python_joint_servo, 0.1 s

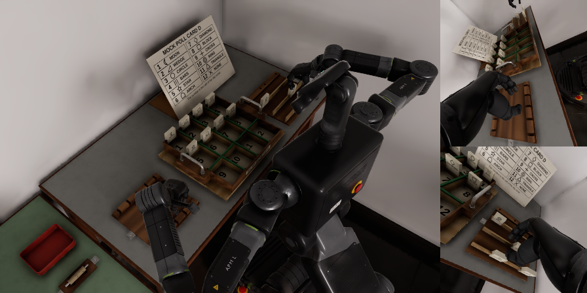R joints 96 94 -91 125 77 -56 23, 395 -378 140, 0 0 -100, 98 20 0, 27, tips 14 26 125, 24 68 126, 6 68 126, -10 40 66, -22 39 60. L joints 102 113 -90 134 116 -68 -39, 254 347 165, 1 0 -100, -54 84 0, 30, tips 15 -25 124, 24 -70 125, 7 -69 125, -10 -41 66, -22 -39 60. Torso joints 255. Base. Camera -261 634 1150, 48 -42 -77, -66 -75 1
right.servo_j([1.667, 1.644, -1.584, 2.181, 1.337, -0.975, 0.408])
right.gripper.move(0.027)
right.move_thumb(0.014, 0.026, 0.125)
right.move_index(0.024, 0.068, 0.126)
right.move_middle(0.006, 0.068, 0.126)
right.move_ring(-0.010, 0.040, 0.066)
right.move_little(-0.022, 0.039, 0.060)
left.servo_j([1.788, 1.965, -1.563, 2.334, 2.018, -1.186, -0.677])
left.gripper.move(0.030)
left.move_thumb(0.015, -0.025, 0.124)
left.move_index(0.024, -0.070, 0.125)
left.move_middle(0.007, -0.069, 0.125)
left.move_ring(-0.010, -0.041, 0.066)
left.move_little(-0.022, -0.039, 0.060)
torso.move(0.255)
base.move(0.000, 0.000, 0.000)

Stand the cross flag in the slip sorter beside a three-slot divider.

right.servo_j([1.634, 1.697, -1.662, 2.168, 1.303, -0.866, 0.356])
right.move_thumb(0.015, 0.026, 0.125)
right.move_ring(-0.010, 0.040, 0.065)
right.move_little(-0.021, 0.039, 0.060)
left.servo_j([1.794, 1.964, -1.551, 2.333, 2.024, -1.196, -0.671])
left.move_thumb(0.015, -0.024, 0.124)
left.move_middle(0.006, -0.069, 0.125)
left.move_ring(-0.010, -0.040, 0.065)
left.move_little(-0.021, -0.039, 0.060)
torso.move(0.251)
